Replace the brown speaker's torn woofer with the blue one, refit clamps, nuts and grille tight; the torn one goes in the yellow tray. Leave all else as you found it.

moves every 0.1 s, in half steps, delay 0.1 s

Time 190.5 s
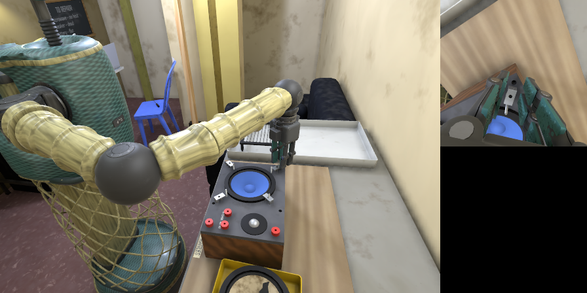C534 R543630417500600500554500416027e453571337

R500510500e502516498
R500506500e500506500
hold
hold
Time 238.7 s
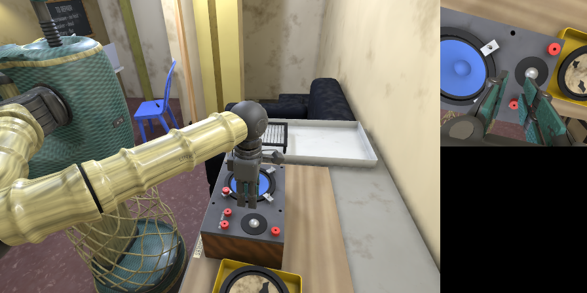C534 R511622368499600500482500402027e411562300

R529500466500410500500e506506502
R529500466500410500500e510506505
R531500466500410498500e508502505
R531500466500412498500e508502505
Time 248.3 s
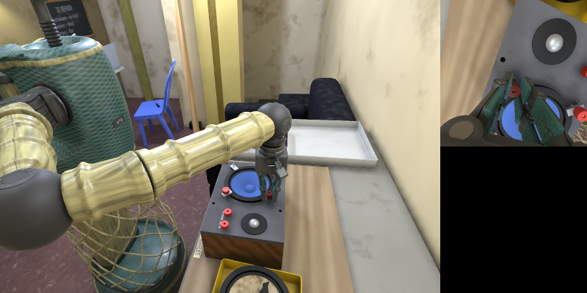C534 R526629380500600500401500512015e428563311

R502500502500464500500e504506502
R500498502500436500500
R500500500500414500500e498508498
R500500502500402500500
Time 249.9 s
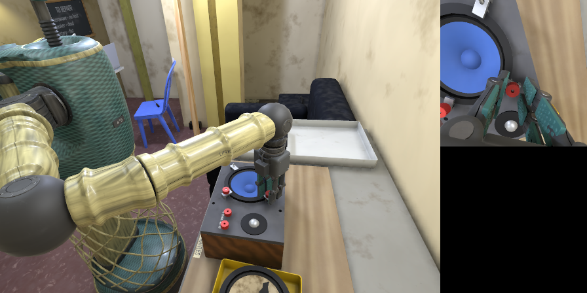C534 R527629379500600500574500433026e428567311

R500498500500400500500
R500500500500398500500e500502500
R500502502500400502500e500508500
R500500502502400502500e500506500
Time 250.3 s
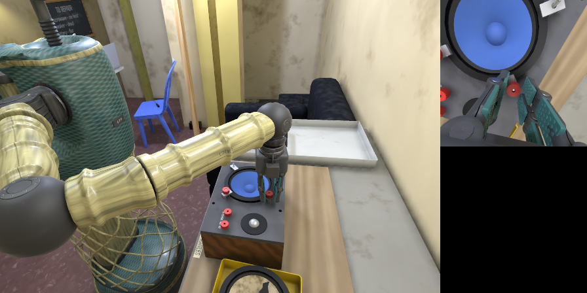C534 R526629379500600499600500502026e428567311

R500498502502400500500e500502500
R500500500500398500500e498508498
R500498500500398500500
R500500502500398500500e500500500
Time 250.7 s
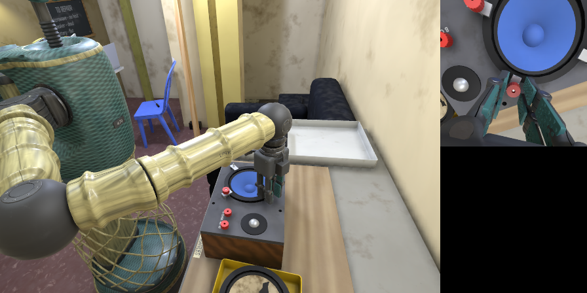C534 R526629380500600500571501570026e428569311

R500500502502402500500e500504500
R500500500502434500500
R500498500500474500500
hold
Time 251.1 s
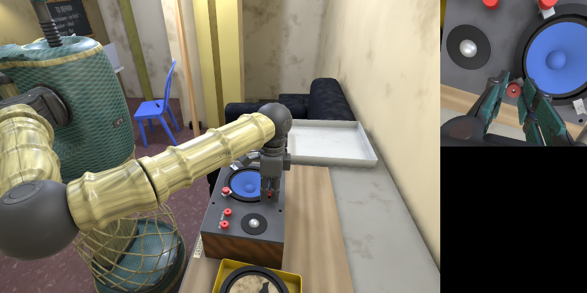C534 R527629380500600500514500599026e428569311

hold
R500500500500500500473
R500500500
hold
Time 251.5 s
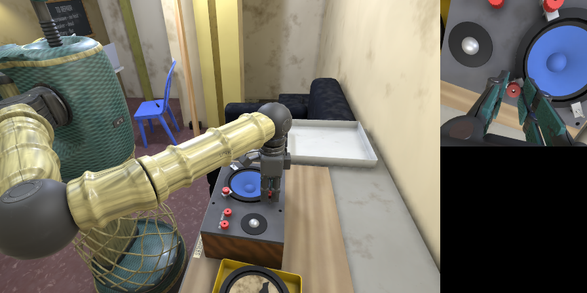C534 R526629380500600500511500599019e428569311

hold
R500500500500504500500
R500500500500534500500e500502500
R500500500498574500500e500502500
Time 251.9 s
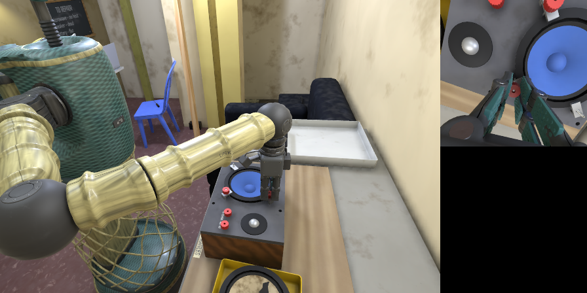C534 R526629380500600500515500599015e428569311

R500500500498596500500e500500500
R500500500498600500500e500498500
R500500500498600500500
R500500500498600500500e500498500
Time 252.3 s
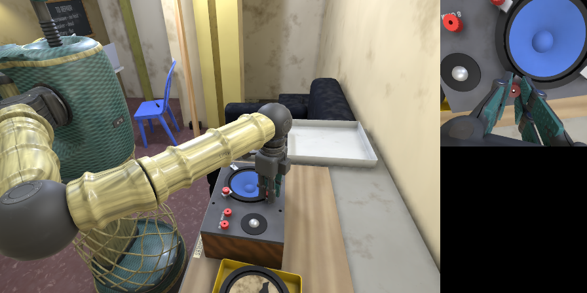C534 R526629380500600500569500573015e428569311

R500500500498600500500
R500500500498600500500e502494502
R500500500498600500500e502496502
R500500500498602500500e500500500
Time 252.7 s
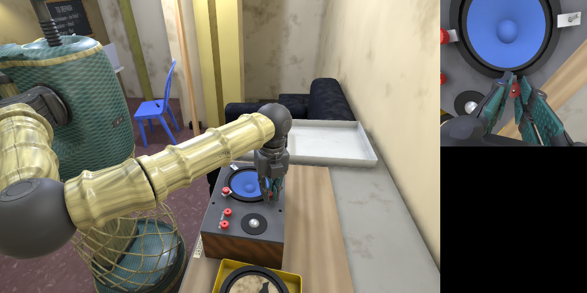C534 R526629380500600501600500506015e427568311

R500500500498602500500e504500502
R500500500498600502500
R500500500498600502500e502494502
R500500500498600502500e502496502
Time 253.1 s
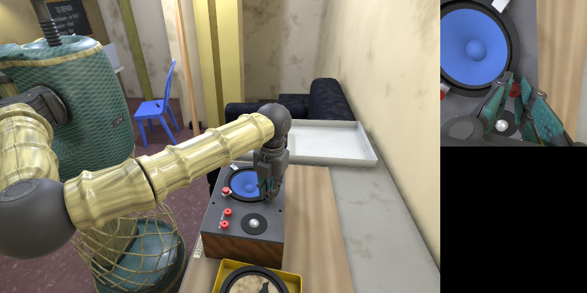C534 R526629380500600500571500429015e427567311

R500500500498602500500e506496504
R500500500498602500500e506496504
R502500500498600500500
R502500500498600500500e502492502
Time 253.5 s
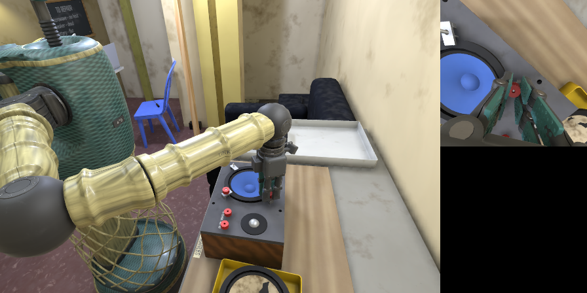C534 R526629380500600500512500401015e427567311

R502500500498602502500e506498504
R500500500498602502500e500498500
R500500500498602500500e502494502
R500500500498602500500e502494502
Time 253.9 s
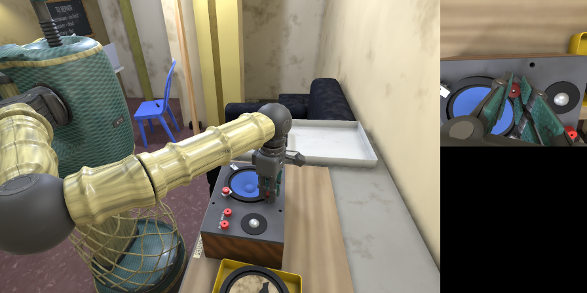C534 R526629380500600500441500419015e428566311

R500500500498600500500e502494502
R500500500498600500500e502492502
R500500500498602500500e502492502
R500500500498600502500e506496504
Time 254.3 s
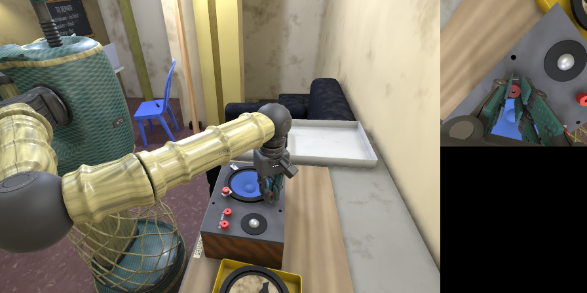C534 R526629380500600501402500482015e427564311

R500500500498582502500
R500500500498544500500
hold
hold
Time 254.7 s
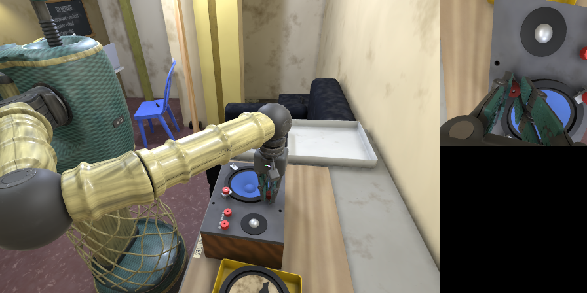C534 R526629380500600500407500538015e427563311

R500500500498484500511e504506502
R500500500498464502500
R500500500498436500500e504506502
R500498502500412500500
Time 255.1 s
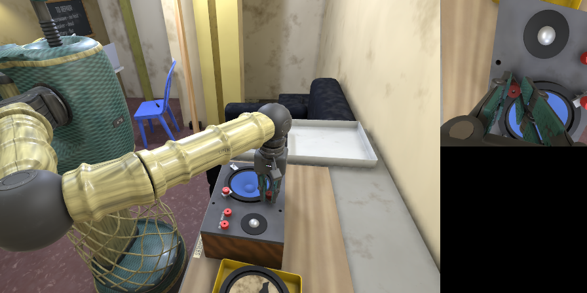C534 R526629379500600500403500526027e428564311

R500498502500400500500e500502500
R500498500500398500500e498506498
R500502500500400502500e498508498
R500500502500400502500e504506502
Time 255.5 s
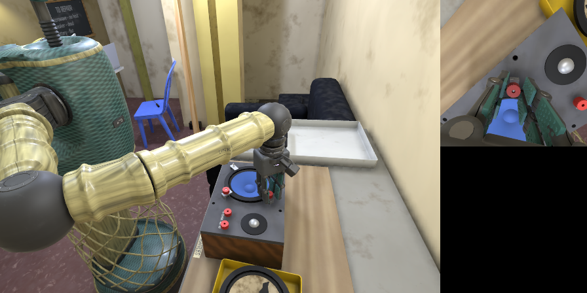C534 R526629379500600499410500457026e428565311

R500500502502398500500
R500498502502400500500e500502500
R500498500500400500500e498508498
R500500502500398500500
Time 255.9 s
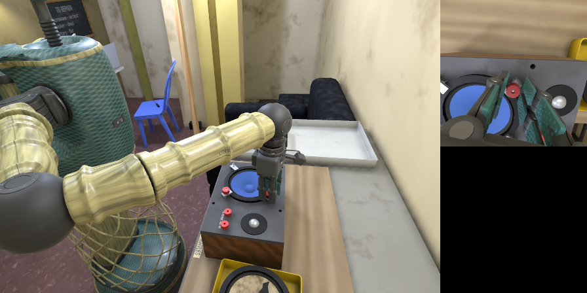C534 R526629380500600500472500404026e428566311

R500500502500398502500e500502500
R500500502500398502500e500506500
R500500500500400500500e498508498
R500498500502400500500
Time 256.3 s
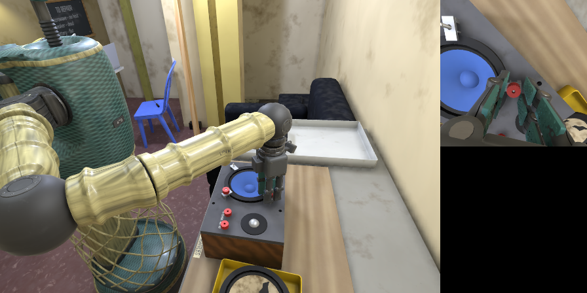C534 R526629380499600499537500407026e428567311

R500500502502400500500e500502500
R500500502500400500500e500506500
R500500500500398500500e500506500
R500498500500398500500e500502500
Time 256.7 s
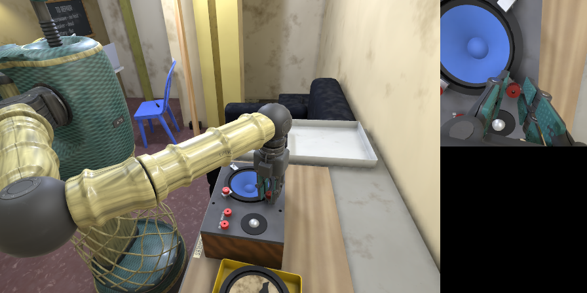C534 R526629380500600500594500466026e428567311

R500498502500398500500e498506498
R500498502500400500500
R500502500500398502500e500502500
R500502500500400502500e500508500
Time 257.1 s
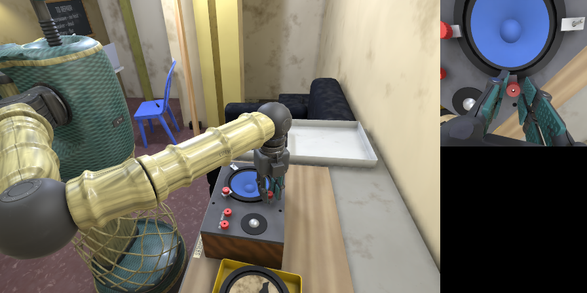C534 R526629380500600500595500531026e428568311

R500500502502400500500e500506500
R500498502502402500500e498506498
R498498500500432500500
R500500500500472500500
